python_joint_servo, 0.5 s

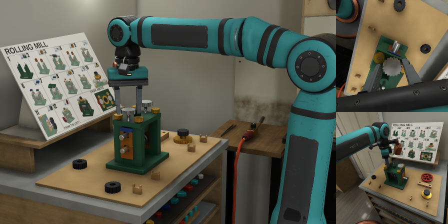R joints 15 -10 101 0 89 44, 536 -130 192, 0 0 -100, 86 50 0, 47. Camera -54 1172 576, 33 -91 -27, -94 -34 0
arm.servo_j([0.269, -0.174, 1.766, 0.003, 1.549, 0.775])
arm.gripper.move(0.047)

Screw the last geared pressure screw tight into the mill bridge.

arm.servo_j([0.269, -0.174, 1.768, 0.003, 1.548, 0.689])
arm.gripper.move(0.000)
